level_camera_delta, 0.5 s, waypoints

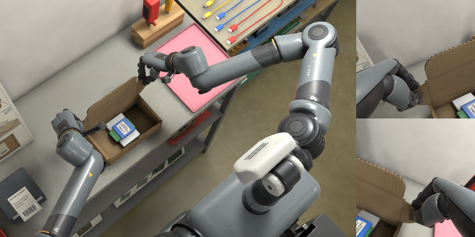R 46 1398 721, -25 94 -23, -66 1 75, 0, tips 16 39 124, 24 53 126, 6 54 124, -13 40 60. L -144 1401 558, 26 94 23, 67 0 -74, 0, tips 16 -36 124, 24 -51 125, 6 -52 125, -13 -41 62. Camera 1544, 10 92 39, 99 -11 0

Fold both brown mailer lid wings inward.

R504501493503523501501t501513495i499492497m500497498r500501496 L506501495501478503500t501488496i499506498m500506497r500500497
